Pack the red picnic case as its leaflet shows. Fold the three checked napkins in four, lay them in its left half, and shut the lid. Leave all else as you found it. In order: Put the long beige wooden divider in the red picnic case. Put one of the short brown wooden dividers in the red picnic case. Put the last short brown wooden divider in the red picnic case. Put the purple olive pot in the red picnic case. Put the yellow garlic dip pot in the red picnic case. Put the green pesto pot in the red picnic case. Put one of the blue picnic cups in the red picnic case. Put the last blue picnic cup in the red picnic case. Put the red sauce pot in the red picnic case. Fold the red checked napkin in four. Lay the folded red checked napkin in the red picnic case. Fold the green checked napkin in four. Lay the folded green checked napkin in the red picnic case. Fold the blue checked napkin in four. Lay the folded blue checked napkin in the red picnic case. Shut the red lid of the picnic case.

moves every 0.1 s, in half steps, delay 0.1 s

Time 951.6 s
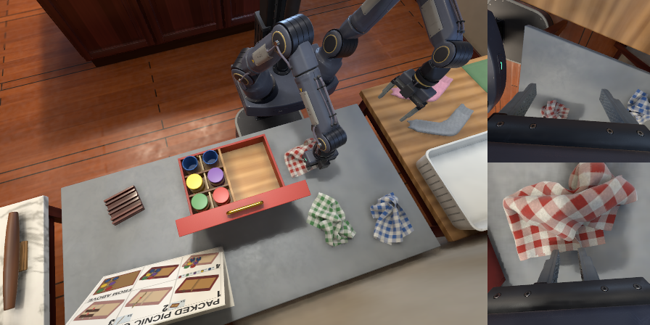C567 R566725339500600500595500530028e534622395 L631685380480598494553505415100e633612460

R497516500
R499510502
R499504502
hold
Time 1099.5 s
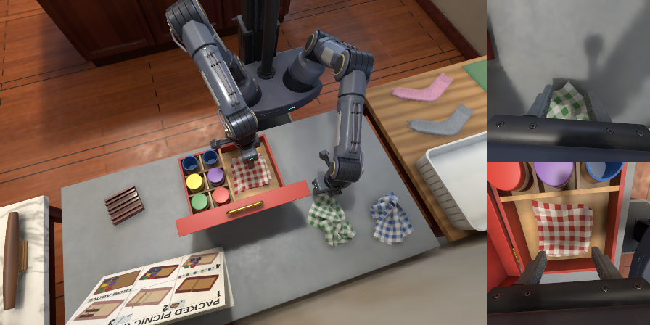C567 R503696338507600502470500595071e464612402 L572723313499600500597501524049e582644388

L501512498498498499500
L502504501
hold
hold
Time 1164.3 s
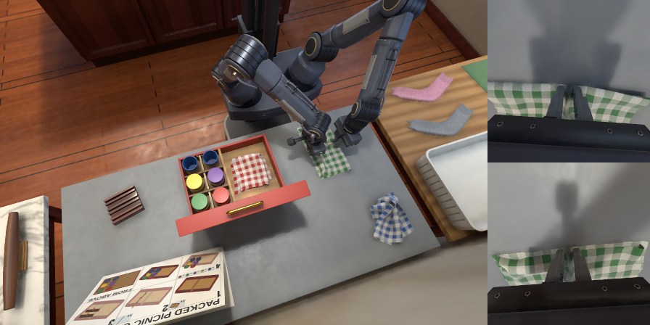C567 R568729358514599504470500595014e502624379 L595729366490599497530500405014e616620426

R497504500500500500496 L500504503500500500495
hold
hold
hold
R496506502500500500497 L500504503500500500497
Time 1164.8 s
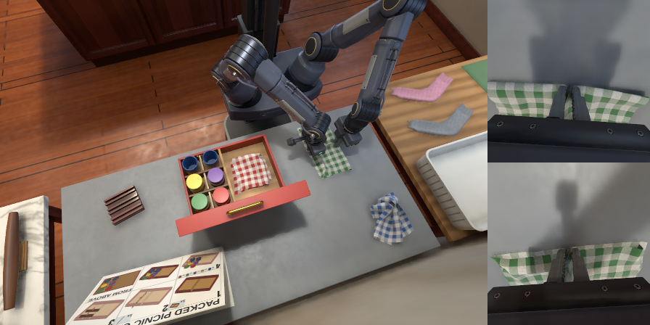C567 R568729358514599504470500595011e502624379 L595729366490599497530500405010e616620426

R496504502500500500497
L500506503500500500503
hold
R499506502500500500495 L500504503501500498495
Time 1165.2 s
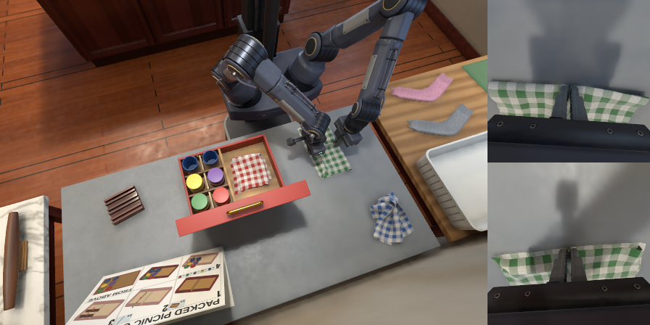C567 R568729358514599504470500595006e502624379 L595729366490599497530500405004e616620426

hold
R497504500
hold
hold
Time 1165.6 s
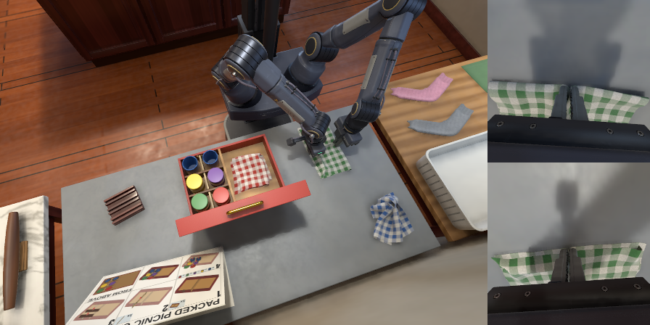C567 R568729358514599504470500595003e502624379 L595729366491600497530500405002e616620426

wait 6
L500506503
hold
hold
L500504503
hold
hold
hold
hold
R498502503 L498502503
R498498503 L498498503
R499490502499502502500 L500490503
R499482502 L500482503499500502500
R499472502 L499472502
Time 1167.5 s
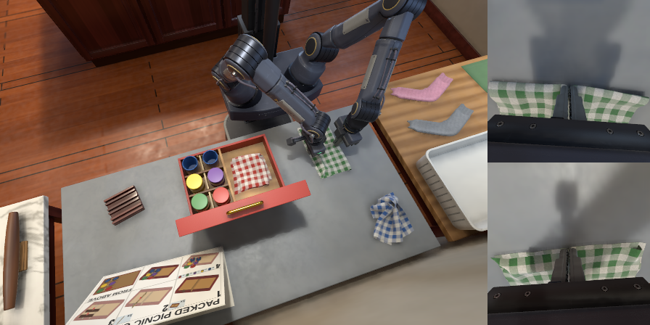C567 R568728358513599504470500596003e501623380 L595728366490599497530500405002e616620428

R499466502502500501500 L499466502
R499458502 L499458502
R499452502 L497452500
R498446503 L497444500
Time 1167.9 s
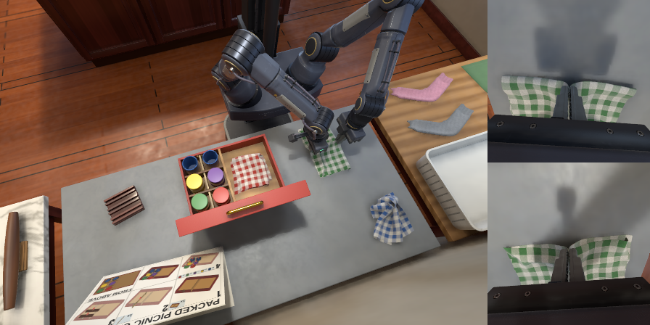C567 R568720358513599504470500596003e498620383 L595720366490599496530500405002e615617432

R497440500 L497440500
R497438500 L497438500
R496438499 L496438499
R492438497 L491438495
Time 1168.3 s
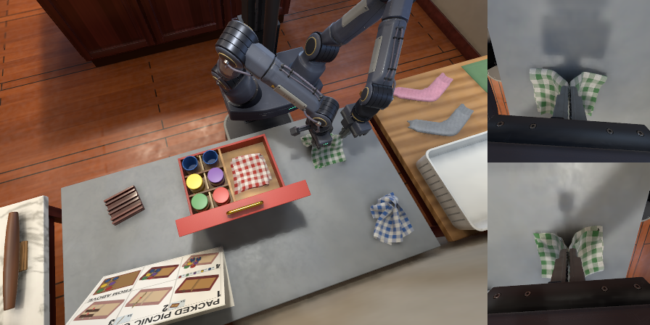C567 R567708358513599504470500596003e494617387 L594707366490599496530500405002e613615438

R487438494 L486438492
R480436490 L481436488
R476436486 L476436486
R472434483 L471434482
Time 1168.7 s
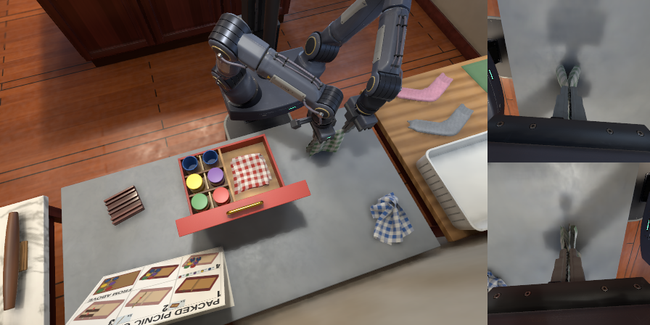C567 R564694356513599504470500595003e489615390 L591694364490599497530500405002e612614440

R471436482 L470438484
R474444485 L474446485
R477454487 L479454488
R483466492 L483466492
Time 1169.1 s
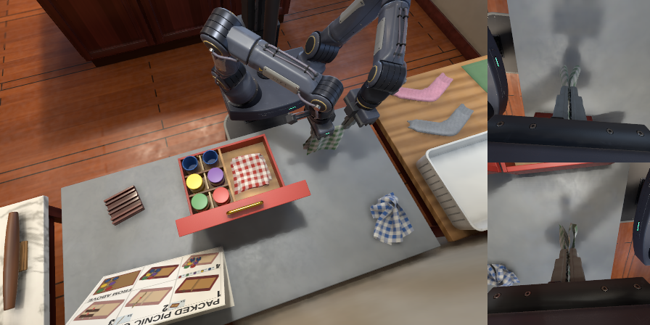C567 R558681352513599504470500596003e485614392 L586681360490599497530500405002e610613438

R491478495 L489478494
R496488499 L494488498
hold
hold
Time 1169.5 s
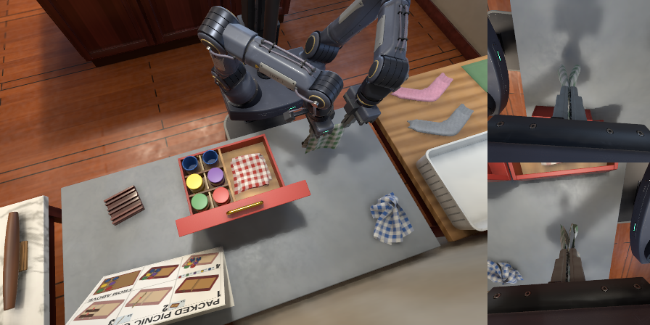C567 R557677351513599504470499596003e485614392 L584677359490599497530500405002e609613437

hold
hold
hold
hold
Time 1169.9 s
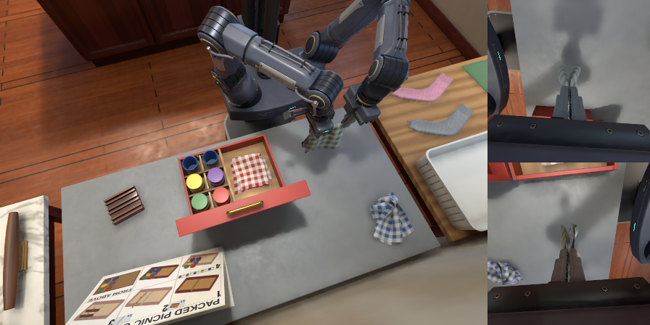C567 R557677351513599504470500596003e485614392 L584677359490599497530500405002e609613437

hold
hold
hold
R490498497 L490500497
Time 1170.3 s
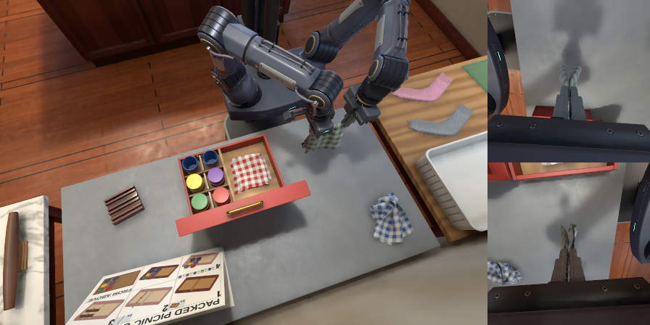C567 R557677351513599504470500596003e485614392 L584677359490599497530500405002e609613437

R477498490 L479500491
R459498481 L461498482
R444500474 L444498474
R431500468 L428498469
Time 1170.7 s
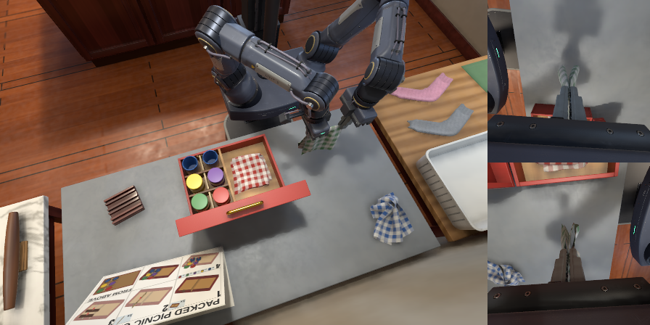C567 R551677347513599504470500596003e480613393 L578677356490599497530500405002e607614431

R422498464 L419498464
R416496462 L416498462
R416498462 L418498461
R418498461 L418498461
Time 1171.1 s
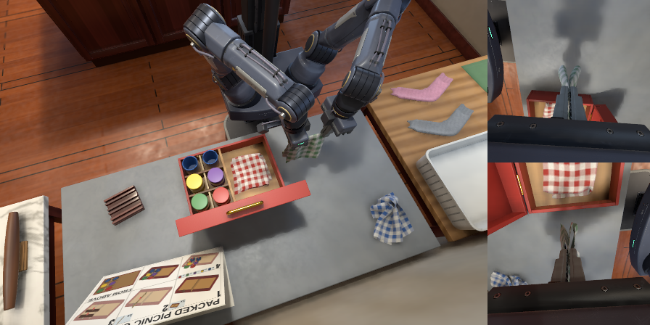C567 R534677339513599505470500595003e473613395 L561677348490599497530500405002e599618419

R418498461497500500500 L418498461
R417496460 L416498462
R418496461 L418498461
R420498463 L420498463
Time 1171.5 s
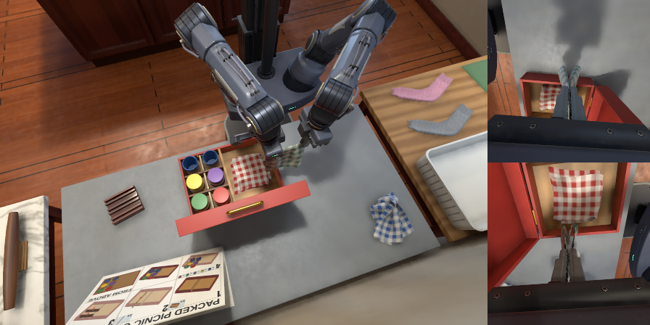C567 R516676330513599504470501595003e468614396 L543677339490599497530500405002e586623407

R420500463 L421500461
R432506464 L432506464
R445512467497500500500 L445514467
R465520473 L467522474497502500500
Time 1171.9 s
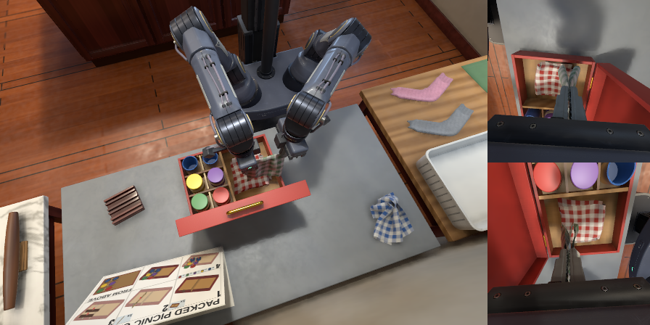C567 R500678321513599504470501595003e466615393 L528678330490599497530500405002e572632397

R482530478496500499500 L482532478496502499500
R496538482493500499500 L495538483493500499500
R503542487491502498500 L501544488491500498500
R504544495490500497500 L505542494490500497500
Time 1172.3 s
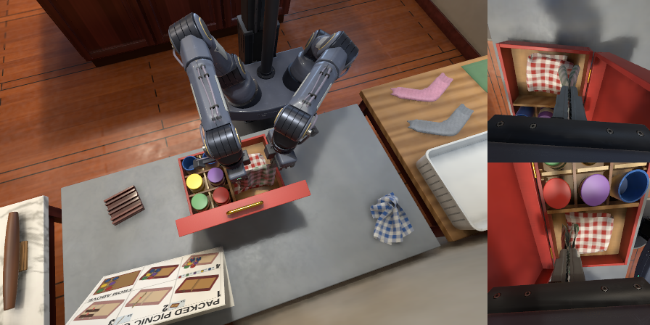C567 R497685316514599500470504595003e465617391 L524685325491599494529497404002e570635396

R502542501488500496500 L502542501490500497500
R498540509488500496500 L500540510487500497500
R498538516487500497500 L499538517487500497500
R496536525487500497500 L496536525487500497500
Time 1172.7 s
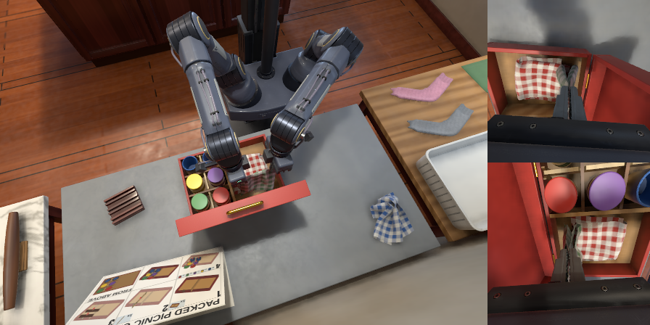C567 R496694317517598492471513595003e463616395 L524695325494599485529488405002e573631399

R492532529488500496500 L492532529488500496500
R491530534488500496500 L491530534490500497500
R490530535490500497500 L492530537490500497500
R492530537490500497500 L492530537490500497500
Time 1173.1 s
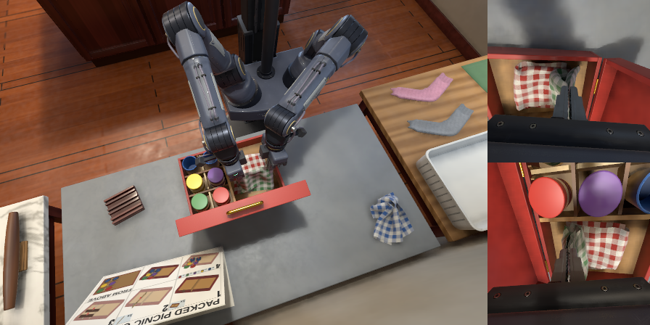C567 R495702323520597483471522593003e460613402 L522702331496597477529479406002e574626404

R492530537490500497500 L490530538490500497500
R489530537490500497500 L490530538490500497500
R490528535491500498500 L492528537490500497500
R492528537491500498500 L490528535491500498500
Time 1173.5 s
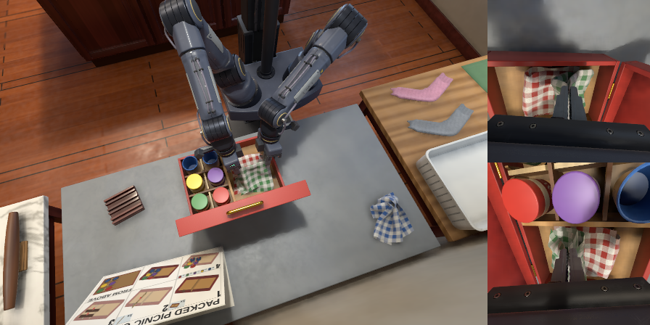C567 R492709330522595476472529591003e458612408 L520709339498595470528471408002e571622409

R491526534491500498500 L491526534491500498500
R492524532491500498500 L492524532491500498500
R494520531492500497500 L494520531492500497500
R492518529492500497500 L494518531494500498500
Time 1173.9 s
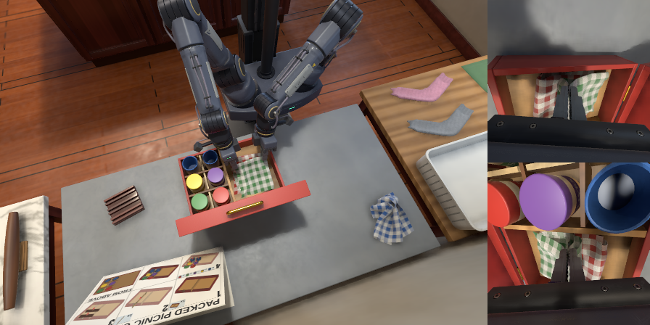C567 R490715337523593470472535589003e457611413 L518715346500593464528465410002e568620413

R492516527494500498500 L493514528494500498500
R494514523496500499500 L494512523494500498500
R497510520496500499500 L495512519496500499500
R498506516496500499500 L499508514
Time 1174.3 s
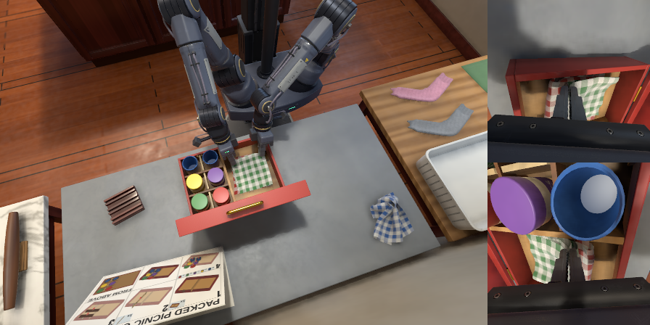C567 R489718342525591467473540588003e457611416 L516718351501592460527461412002e564619416

R498504509 L499504512498500499500
R501502506
hold
hold
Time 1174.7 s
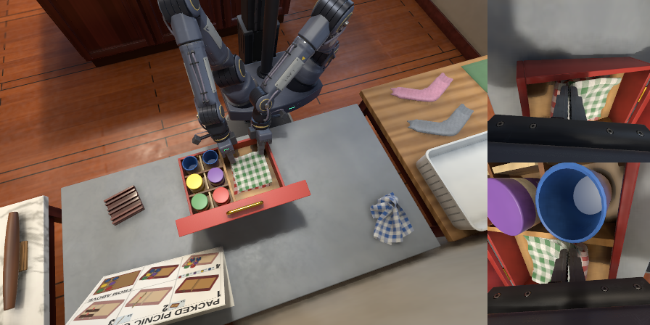C567 R488719343525590465473541587003e457611417 L515719352502591459527460412002e563619416

hold
hold
hold
R503498502 L503498502
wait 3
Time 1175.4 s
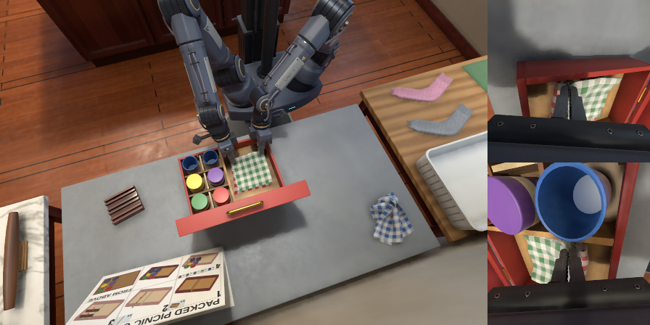C567 R489719343525590465473541587003e457611417 L516719352502591459527460412002e563619416

R502498501500500500513 L500498503499500502514
hold
hold
R500498503
hold
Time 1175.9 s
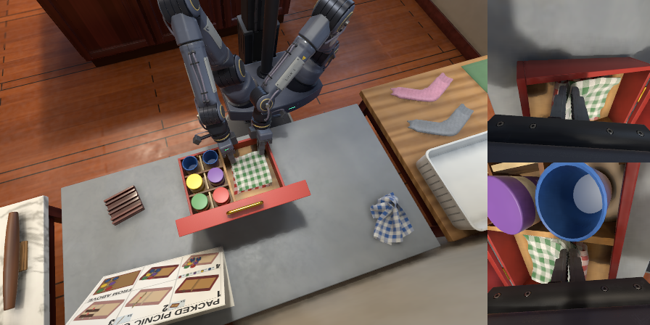C567 R489719343525590466473541587008e457611417 L516719352501591459527460413016e564619417

hold
hold
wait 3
R500494503 L502496504
R498488506 L502490507
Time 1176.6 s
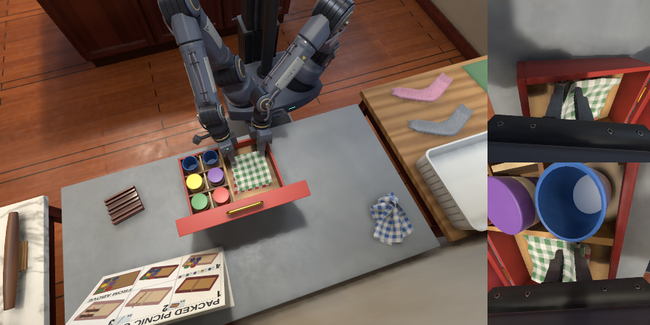C567 R488719343525590466473541587016e457611417 L516719352501591459527460413016e564619417

R498480509 L501482511
R496476512 L500476513
R493474512 L500472513
R493472512 L502472514
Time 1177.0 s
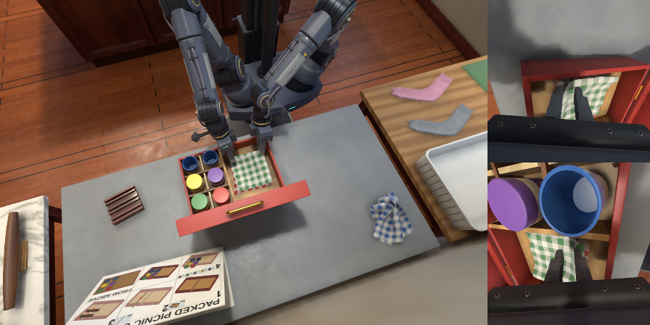C567 R487715345525590465473541587016e457610423 L516715354501591459527460413016e566617419

R494476511 L500476513
R498482509 L501482511
R499488504 L501488506
hold
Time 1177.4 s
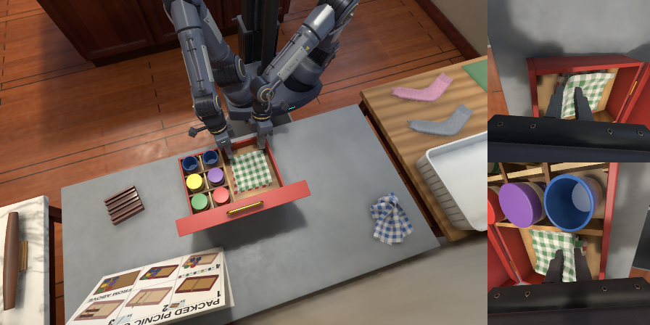C567 R486711347525590465473541587016e457610427 L516711356501591459527460413016e567615421

hold
hold
R503494502502500501500 L508492503503498500500
R505488504503500502500 L515484504504496501500
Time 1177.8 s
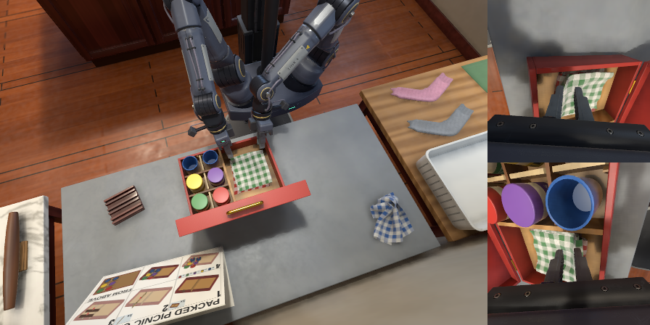C567 R486710347525591466473540587016e457610427 L516710356502591459528461412016e568615421

R510478503506502505500 L526472503508496503500
R513470503511502506500 L534466502512494504522
R517464501514500508500 L552462495513488506500
R520460498517500508540 L566466491513486506500
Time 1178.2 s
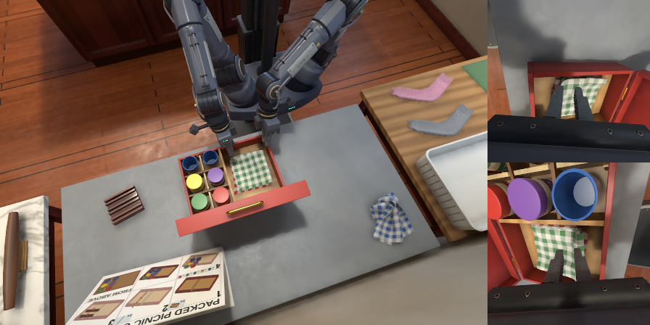C567 R489705347521594472472533590016e456610428 L523704356501594466534468411016e576614422

R525462494517502508540 L579478483512484504500
R527466491517502508540 L586488478512482504500
R531472486517500508540 L589496474509482505500
R534476483518500509540 L595500470508482503500
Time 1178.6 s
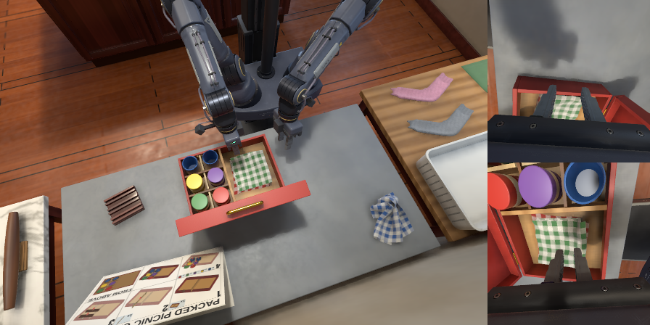C567 R494697344515598484471519594029e457610420 L541701351501597475546477414038e586614423

R536482480518500509540 L595504470508482503500
R534484479517500508527 L593502472509482505500
R530484481515500507500 L596502471509482505500
R525486484512500504500 L593502472508482503500
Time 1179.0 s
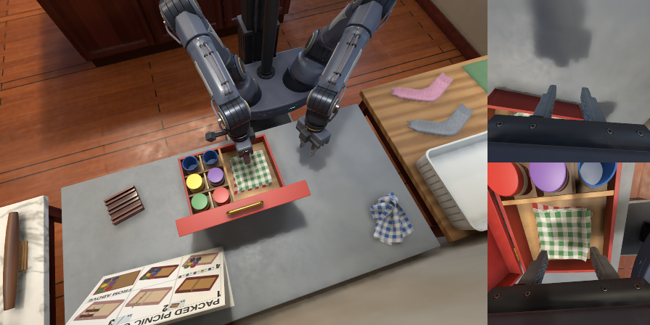C567 R501694340508600497471505595070e459612407 L561701345501598481557484420038e594615421

R519490489508500503500 L595502470508482503500
R514494496503500502500 L592504471508482503500
R507496501502500501500 L593506472509482502500
R502496501 L592508471507484501500
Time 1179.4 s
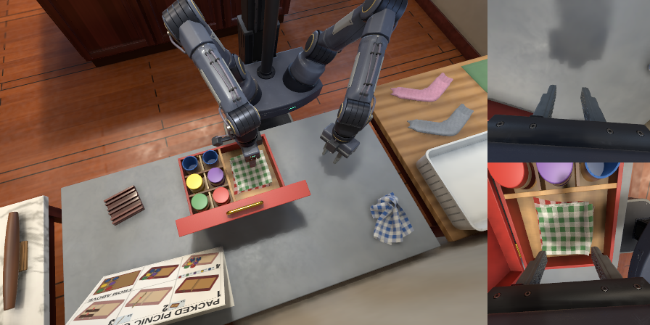C567 R504693338506600501471501596070e461613402 L582702338500599488568491427038e600619417

L593514469506484502500
L593516469506484502500
L590520469504484501500
L588522470504486501500
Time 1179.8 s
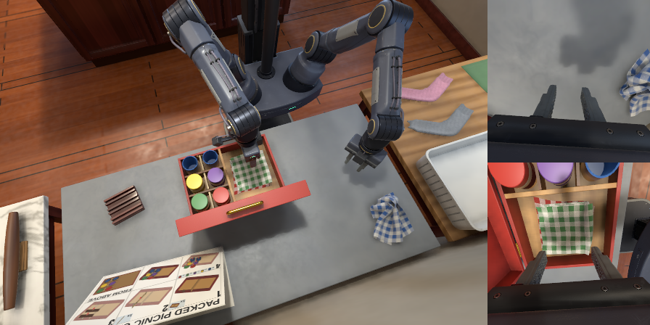C567 R504692338506600501470501596070e461613402 L602706331500600492577495436038e606625411

L589522471506486499500
L590522469506484499500
L590522466503484500500
L589524468503486500500
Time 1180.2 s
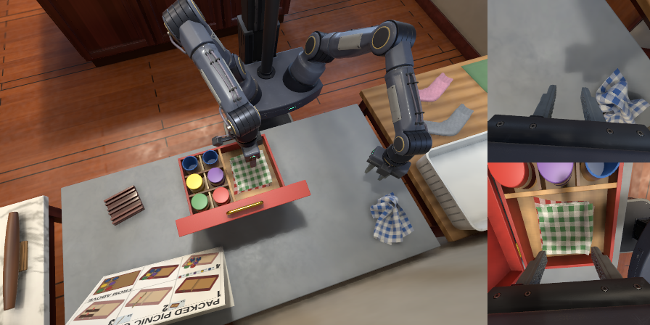C567 R504692338507600501470501596070e461613402 L621711324500600496583498445038e611635402

L585524470506488499500
L577526474504488501500
L561528477503490500500
L545530482501494498500
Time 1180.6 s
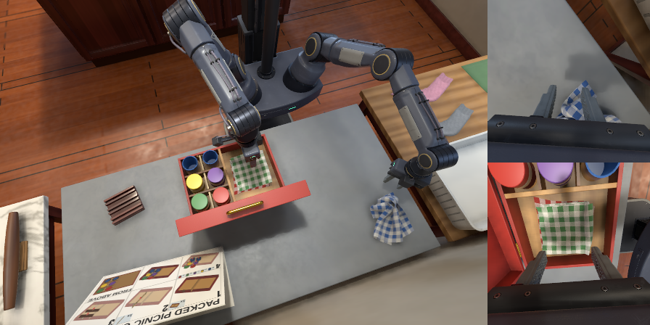C567 R504692338506600501470501596070e461613402 L638717318500600500588500452038e616651393

L525530484
L513526490498498499500
L507520495
L504512498
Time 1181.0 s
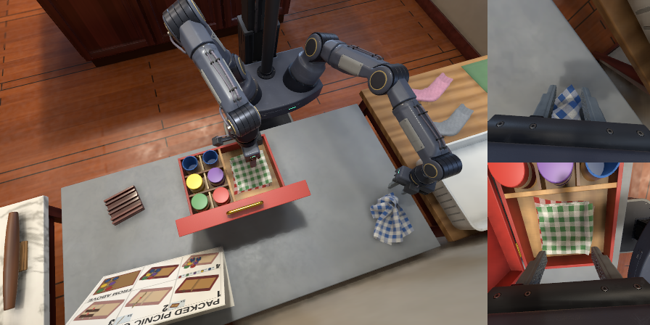C567 R504692338506600501470501596070e461613402 L642723315500600500588500453038e616658389

hold
hold
hold
hold
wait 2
